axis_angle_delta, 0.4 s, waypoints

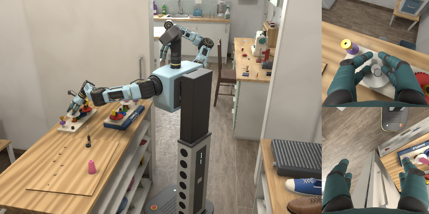R 392 -331 396, 0 0 -100, 0 100 0, 112, tips 19 -66 131, 19 66 131, -19 66 131, -19 -66 131. L 666 369 103, 41 46 -79, 75 -66 0, 10, tips 19 13 132, 19 -13 131, -19 -19 131, -19 22 131. Base. Camera -975 1264 979, 61 -67 -43, -74 -67 -1

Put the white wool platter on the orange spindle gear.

right position: 0.0 0.1 0.0; rotation: 0.00 -0.98 0.19 0.1
left position: 0.0 0.0 2.0; rotation: -0.10 0.13 0.99 0.6; gripper: 5.5; thumb: 0.0 2.2 -0.1; index: 0.0 -2.2 -0.1; middle: 0.0 -2.2 -0.1; ring: 0.0 1.6 0.0
base: 0.0 0.0 0.0
